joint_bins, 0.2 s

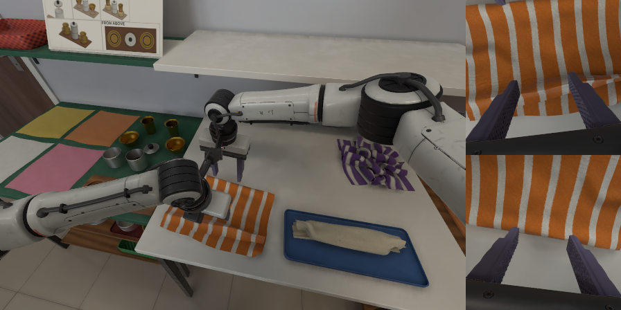R joints 89 12 -106 70 -90 75 -95, 552 -67 876, 7 -4 -100, 46 89 0, 70. L joints 64 21 -83 111 50 -86 60, 428 -7 875, 30 -16 -94, -46 -89 0, 71. Torso joints 395. Base. Head -10 45. Camera 150 -14 1367, 70 -12 -71, -17 -99 0

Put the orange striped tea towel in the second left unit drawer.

128 128 128 128 128 128 128 140 128 128 128 128 128 128 128 141 128 128 128 128 128 128
